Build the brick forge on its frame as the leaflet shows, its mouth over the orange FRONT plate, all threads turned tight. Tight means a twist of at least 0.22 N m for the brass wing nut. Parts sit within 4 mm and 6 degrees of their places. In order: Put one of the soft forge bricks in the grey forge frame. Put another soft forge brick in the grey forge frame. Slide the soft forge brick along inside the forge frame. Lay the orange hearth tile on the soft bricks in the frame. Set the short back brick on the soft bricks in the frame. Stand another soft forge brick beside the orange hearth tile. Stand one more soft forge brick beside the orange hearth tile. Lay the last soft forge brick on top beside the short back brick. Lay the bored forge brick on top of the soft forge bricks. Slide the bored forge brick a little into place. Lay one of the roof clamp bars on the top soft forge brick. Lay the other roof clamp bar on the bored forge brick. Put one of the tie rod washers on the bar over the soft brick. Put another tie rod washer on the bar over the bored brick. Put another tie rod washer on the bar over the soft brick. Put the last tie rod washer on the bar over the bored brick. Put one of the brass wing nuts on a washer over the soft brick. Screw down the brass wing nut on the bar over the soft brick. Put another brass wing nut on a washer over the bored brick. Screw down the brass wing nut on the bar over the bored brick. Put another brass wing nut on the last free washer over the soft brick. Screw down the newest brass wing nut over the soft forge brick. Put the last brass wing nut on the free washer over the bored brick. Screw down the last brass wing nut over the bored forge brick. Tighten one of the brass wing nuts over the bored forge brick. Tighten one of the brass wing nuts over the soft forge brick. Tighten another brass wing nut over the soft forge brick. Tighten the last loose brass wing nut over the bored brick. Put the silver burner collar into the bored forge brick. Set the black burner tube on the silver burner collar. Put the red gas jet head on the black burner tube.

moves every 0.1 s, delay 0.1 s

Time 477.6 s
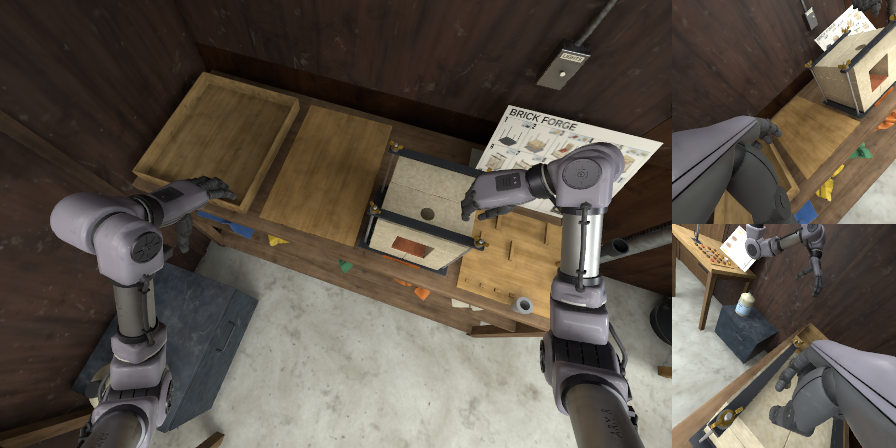C569 R582653313500600500400500508009t515530625i522563625m505544574r489540566l473538560e604635240 L436646307500600500451500413096t515525617i527382616m505381617r483381614l458387595e419648224 E500568

R516504475500489500500
R510510484500493500500
R503515495
R500513500
R501507500
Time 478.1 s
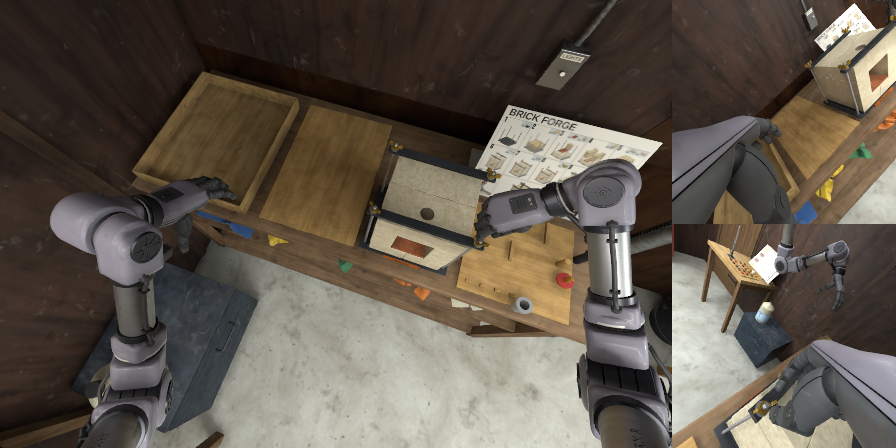C569 R588657304500600501400500493009t515530625i522563625m505544574r489540566l473538560e613632232 L436646307500600500451500413096t515525617i527382616m505381617r483381614l458387595e419648224 E500568

R500502500500499500500
hold
hold
hold
hold
R500506500
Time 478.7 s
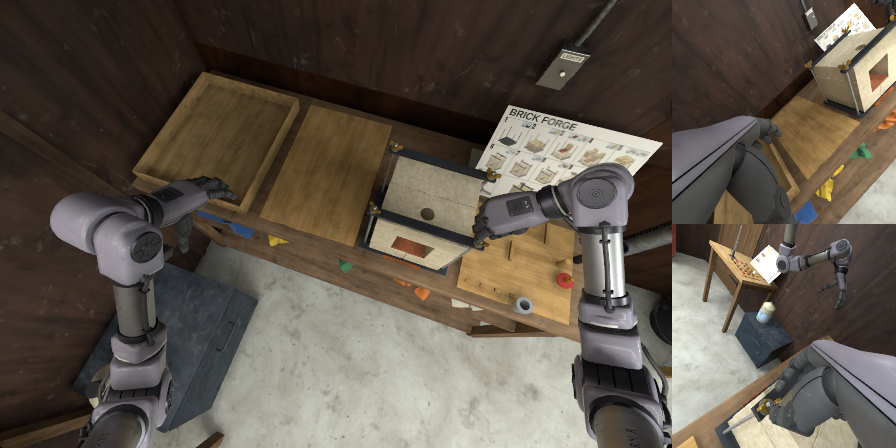C569 R588659303500600500400500493009t515530625i522563625m505544574r489540566l473538560e612633232 L436646307500600500451500413096t515525617i527382616m505381617r483381614l458387595e419648224 E500568

R500512500
R500514500
R500512500500503500500
R501507500500518500500
R501502500500534500500
